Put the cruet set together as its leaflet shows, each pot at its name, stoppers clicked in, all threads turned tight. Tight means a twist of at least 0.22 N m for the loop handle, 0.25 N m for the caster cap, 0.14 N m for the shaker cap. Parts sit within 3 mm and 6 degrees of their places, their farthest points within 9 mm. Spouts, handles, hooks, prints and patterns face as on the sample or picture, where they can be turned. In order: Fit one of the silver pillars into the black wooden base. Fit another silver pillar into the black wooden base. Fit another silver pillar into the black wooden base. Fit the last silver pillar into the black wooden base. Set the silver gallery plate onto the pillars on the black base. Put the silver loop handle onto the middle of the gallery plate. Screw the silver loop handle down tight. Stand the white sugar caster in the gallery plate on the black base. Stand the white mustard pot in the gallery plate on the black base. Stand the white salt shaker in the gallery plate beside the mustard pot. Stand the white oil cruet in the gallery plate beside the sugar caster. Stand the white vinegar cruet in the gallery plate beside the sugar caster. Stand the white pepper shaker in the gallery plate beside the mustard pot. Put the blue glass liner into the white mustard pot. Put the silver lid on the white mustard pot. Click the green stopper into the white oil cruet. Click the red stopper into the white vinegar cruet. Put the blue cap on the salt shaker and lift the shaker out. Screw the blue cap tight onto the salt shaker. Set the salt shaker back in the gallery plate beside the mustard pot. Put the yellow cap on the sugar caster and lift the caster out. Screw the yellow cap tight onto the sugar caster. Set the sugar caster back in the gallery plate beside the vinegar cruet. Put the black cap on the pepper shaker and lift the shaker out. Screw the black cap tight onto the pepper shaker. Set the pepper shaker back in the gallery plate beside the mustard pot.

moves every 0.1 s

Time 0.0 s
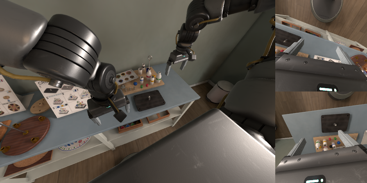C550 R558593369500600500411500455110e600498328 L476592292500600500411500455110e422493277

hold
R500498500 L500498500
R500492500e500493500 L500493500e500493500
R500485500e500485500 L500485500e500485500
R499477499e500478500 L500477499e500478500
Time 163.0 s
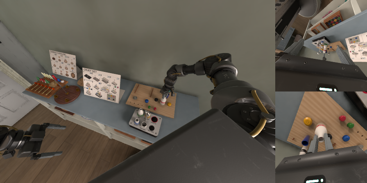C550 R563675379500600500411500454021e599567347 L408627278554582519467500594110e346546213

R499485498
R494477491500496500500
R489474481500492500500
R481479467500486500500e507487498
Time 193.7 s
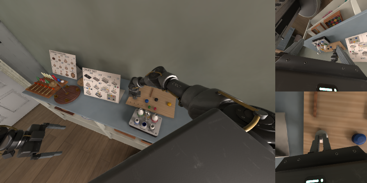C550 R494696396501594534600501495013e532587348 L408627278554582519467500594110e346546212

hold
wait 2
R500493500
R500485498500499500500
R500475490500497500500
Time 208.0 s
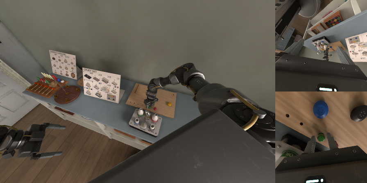C550 R529698367500600501589500546038e570584352 L408627278554582519467500594110e346546213

hold
hold
hold
hold
hold
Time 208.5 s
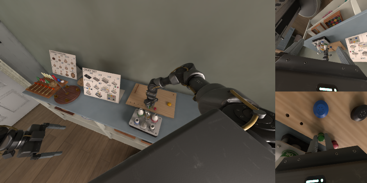C550 R529698367500600501589500546023e570584352 L408627278554582519467500594110e346546212

R500497500e498495502
R501494500
R500491500
R500489500
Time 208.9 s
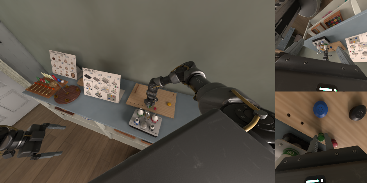C550 R529696367500600501589500546023e570582353 L408627278554582519467500594110e346546213

R499482499
R498473497500498500500
R492461492500492500500
R486455485499486499500
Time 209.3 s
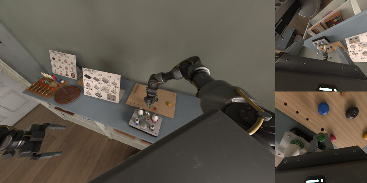C550 R527684365500600501586500551023e573576354 L408627278554582519467500594110e345546212

R478455478499480499500
R473460473500476499500
R470464470500472500500
R470467470500472500500
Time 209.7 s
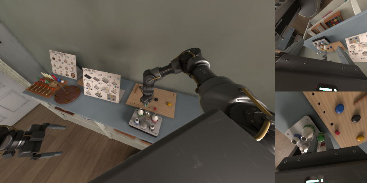C550 R517669355500600501564499577023e569566357 L408627278554582519467500594110e346546213

R474472474499476500500e475479505
R478479478499480500500e478483504
R484488484499485500500
R489497488500489500500
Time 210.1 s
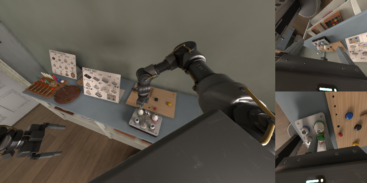C550 R509660347500600500543500590023e560559358 L408626278554582519467500594110e346546213

R493504494500494500500
R497509497
R499508499
hold
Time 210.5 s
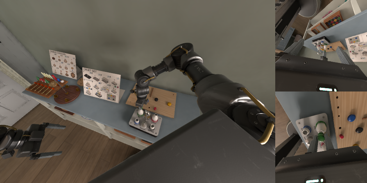C550 R507663345500600500539500592023e557561358 L408626278554582519467500594110e346546212

hold
hold
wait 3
R500503501500499500500
R500507501
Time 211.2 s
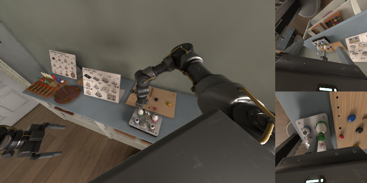C550 R507664345500600500539500592023e557561358 L408626278554582519467500594110e346546212

R500509501
R500508500
R500507500
R500506500
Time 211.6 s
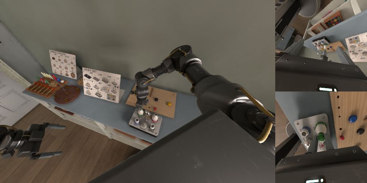C550 R507667346500600500538500592023e557564358 L408626278554582519467500594110e346546212

R500504500
hold
hold
hold
R500503500
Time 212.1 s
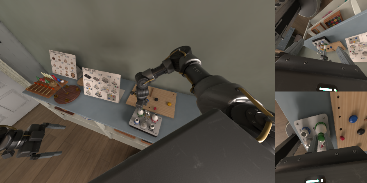C550 R507667346500600501539500592023e557564358 L408626278554582519467500594110e346546213

R500505500
R500507500
R500510500
R501511500
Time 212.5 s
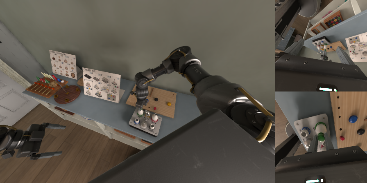C550 R507668347500600501539499592023e556565359 L408626279554582519467500594110e346546213

R501513500
hold
hold
R501512500
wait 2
R501509500
R501506500
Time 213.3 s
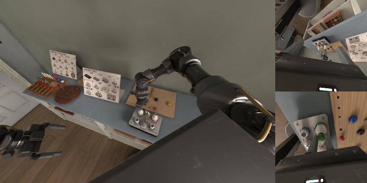C550 R507668347500600501538499592023e556565359 L408626279554582519467500594110e346546213

R501503500
R500499500
R500496500
R500494499
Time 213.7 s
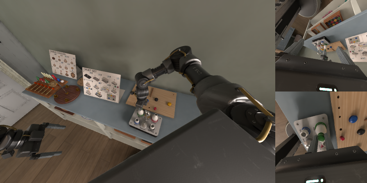C550 R507667346500600500538500592023e557564358 L408626278554582519467500594110e346546212

hold
R500497499
hold
hold
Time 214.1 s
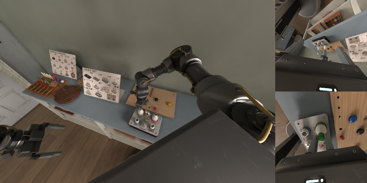C550 R507666346500600500538500592023e557564358 L408626278554582519467500594110e346546212

hold
R500502500
R500503500
R500504500
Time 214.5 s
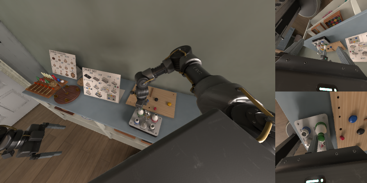C550 R507667346500600500538500592023e557564358 L408626278554582519467500594110e346546212

R500504500
hold
hold
R500501500500500501514
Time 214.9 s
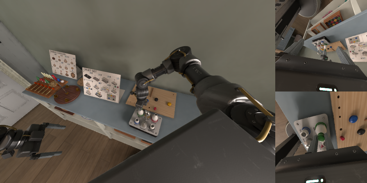C550 R507668346500600500538500592023e557565358 L408626278554582519467500594110e346546212

hold
R500501500500500500500
hold
hold
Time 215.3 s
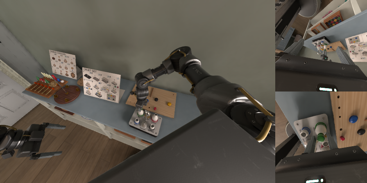C550 R507668346500600500539500592037e557565358 L408626278554582519467500594110e346546212

hold
R500499500
R500494500
R500488500
R502480501
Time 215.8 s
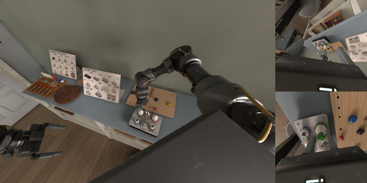C550 R507667346500600500538500592037e557563358 L408626278554582519467500594110e346546212

R505476502500501500500
R512481505500504500500
R520491509500506500500
R532503515500509500500e532498497
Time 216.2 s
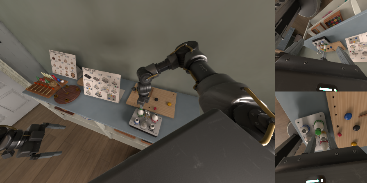C550 R512659348499600501542500591037e563559358 L408626278554582519467500594110e346546213

R541513519500511500500e537502495
R546519521500513500500
R546522521499513500500
R542525520500512500500
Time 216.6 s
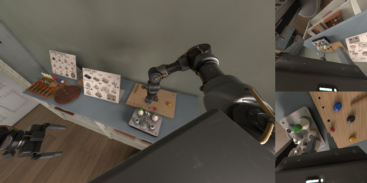C550 R528666355500600500557500582037e578561355 L408627278554582519467500594110e345546212

R537529517500510500500
R529533513500508500500
R521535510500506500500
R514537507500504500500
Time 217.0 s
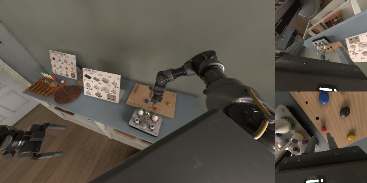C550 R540678361500600500566500575037e586569352 L408627278554582519467500594110e346546213

R509535505
R504528502501501500500
R502520501
R500510500
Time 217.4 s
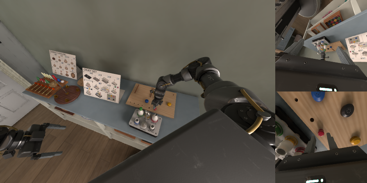C550 R543690362500600500567500574037e584576351 L408627278554582519467500594110e346546212

hold
hold
hold
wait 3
R499505499
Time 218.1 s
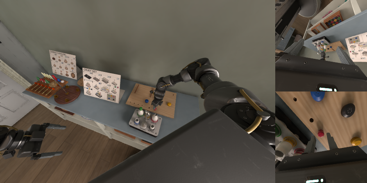C550 R543691363500600501567500574037e584577351 L408627278554582519467500594110e346546213

R499510499499501499500
R500515499
R500515500e492508500
R500513499e494507500
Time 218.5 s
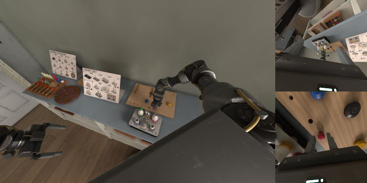C550 R542696362501600500568500573037e581580351 L408627278554582519467500594110e346546213

R500510499e495505500
hold
hold
R500500500
R500500500500500500463
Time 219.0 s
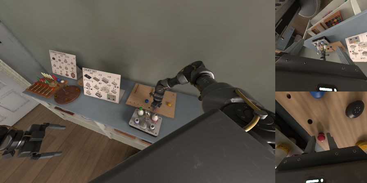C550 R543698362501600500568500573037e580581351 L408627278554582519467500594110e346546213

hold
hold
hold
hold
hold
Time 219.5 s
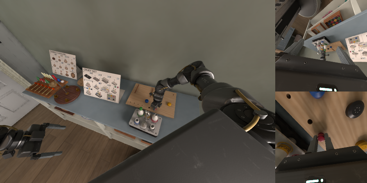C550 R543698362501600500568500573023e580581351 L408627278554582519467500594110e346546212

R500497500
R499495500
R499492500
R500489499
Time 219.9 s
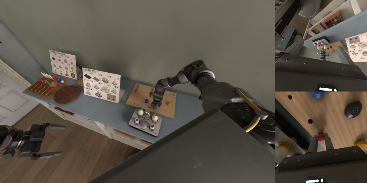C550 R542696362501600500568500573023e580580351 L408627278554582519467500594110e346546212

R499481498500499501500
R500472497500498500500
R498462490500493500500
R497456482500487500500
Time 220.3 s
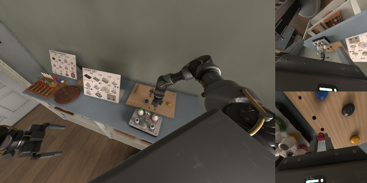C550 R542684360500600500563500577023e585573352 L408627278554582519467500594110e346546212

R494456471500480500500
R493459464499475499500
R492463459499472499500e498478504
R492467460499473499500e494480505
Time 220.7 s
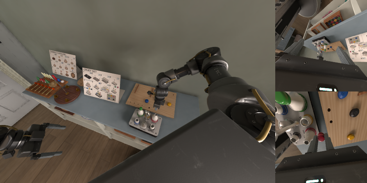C550 R539668346501600500534500594023e588563353 L408627278554582519467500594110e346546213

R493473465499476500500e492484504
R494478471499480500500
R496488478499485500500
R498496484500489499500
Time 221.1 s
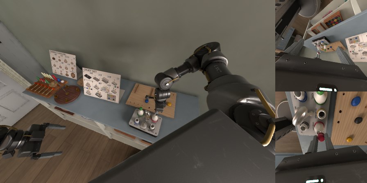C550 R537661335501600500509500600023e585558354 L408627278554582519467500594110e346546213

R499505491500494500500
R499510495500497500500
hold
hold
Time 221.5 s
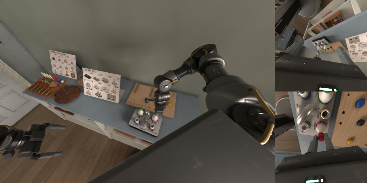C550 R536663333501600500505500600023e583561354 L408627278554582519467500594110e346546212

hold
R500500500
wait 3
R501504500
R501507500
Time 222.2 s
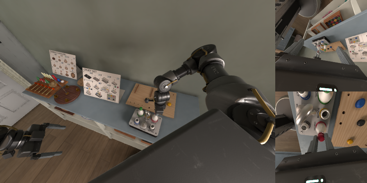C550 R537664333501600500505500600023e583561354 L408627278554582519467500594110e346546213

R501509500
R501509500
R500508500
R500507499
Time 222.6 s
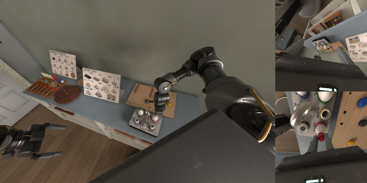C550 R537668333501600500505500600023e583564354 L408627278554582519467500594110e346546212

hold
hold
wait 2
R500504500
R500505500
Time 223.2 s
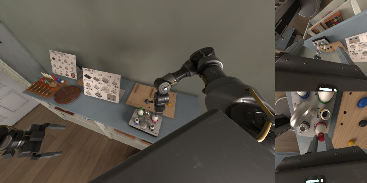C550 R537668333501600500505500600023e583564354 L408627278554582519467500594110e346546213

R501508500
R501510500
R501511500
R501512499
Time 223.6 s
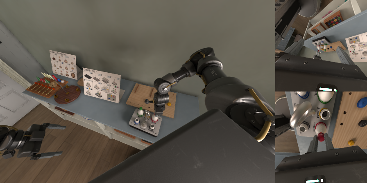C550 R537668334501600501505499600023e583565355 L408627279554582519467500594110e346546213

hold
hold
R501513500
hold
hold
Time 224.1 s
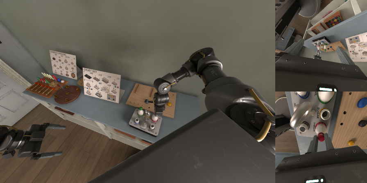C550 R537668334501600501505499600023e583565355 L408627279554582519467500594110e346546214

hold
R501510500
R501507500
R501503500
R500500499
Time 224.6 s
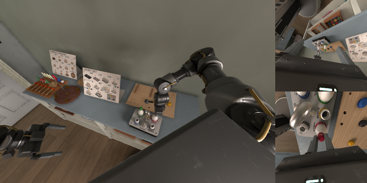C550 R537668333501600501505499600023e583565354 L408627278554582519467500594110e346546213

R500497499
R500494499
hold
hold
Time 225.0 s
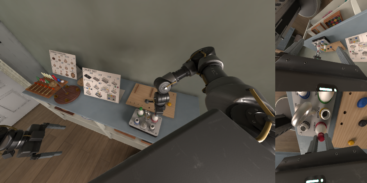C550 R537667333501600500505500600023e583564354 L408627278554582519467500594110e346546212

hold
hold
hold
R500501500
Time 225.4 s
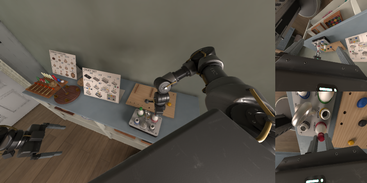C550 R537667333501600500505500600023e583564354 L408627278554582519467500594110e346546212

R500503500
R500504500
R500504500
hold
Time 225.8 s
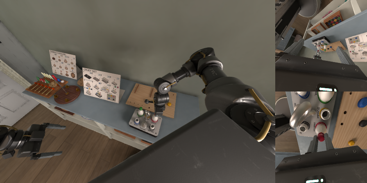C550 R537668333501600500505500600023e583565354 L408627278554582519467500594110e346546212

hold
R500501500500500500514 L504503505500499499500
R500500500 L510506512501498497494
R500495500 L520510523502496494500
R500487501 L527514532504494491489
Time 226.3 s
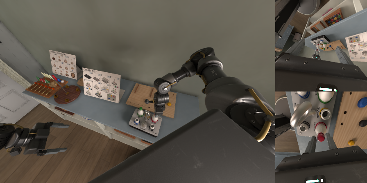C550 R537668333501600500505500600037e583564354 L412629283557579521464500593104e346548217

R499479503 L534518539505493489500
R498476507500502500500e501479502 L537520543505493489495e508529536
R496485517500505500500 L538520544506493489500e511532538
R494498529500508500505 L538520545506492489495e513534535
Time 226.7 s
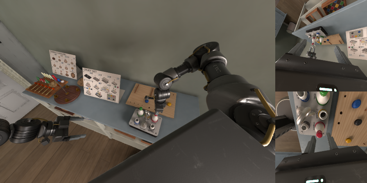C550 R536660335501600500507500600037e584558355 L424635297564570530457500590094e349559231

R491512541500512500500 L538520545507491488500e516539532
R488520550500514500508 L538520545507491488495
R487525554500515500500 L537520545507492489500
R486526555500516500500 L537520545507492489495
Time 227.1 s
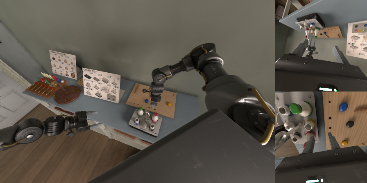C550 R532667354501600500526500597045e580561355 L441645316571555544447500585084e356575243

R487525555500516500500 L536519545508492489500
R487525554501516501504 L536520544508492490494e533545524
R488527550501514501500 L536520544509492490500e538545524
R489529544501512500500 L537520545509491490495e542545522
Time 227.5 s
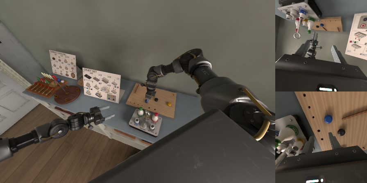C550 R527677375500600499545501589049e570568356 L455652334573540556439500579073e369593253

R492533533501509500500 L536519545509491490500
R495535522501507500500 L535518544509492491496
R498532511 L533518541508492491500
R499523504 L530517536508493492500
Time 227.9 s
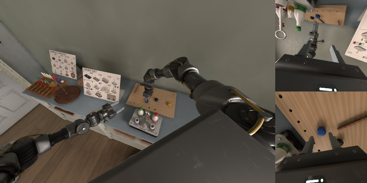C550 R524690385500600499554501584049e558579355 L469660351571523567431500572064e388609260

R500512500 L523516528506494494500
R500505499 L517516521505495496500
L509517513
L504516506
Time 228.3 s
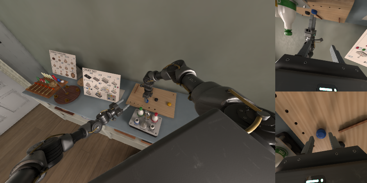C550 R524693386500600500554500584049e557581354 L476666360568514572427500568064e405619263

L500510502
hold
hold
hold
R500504500
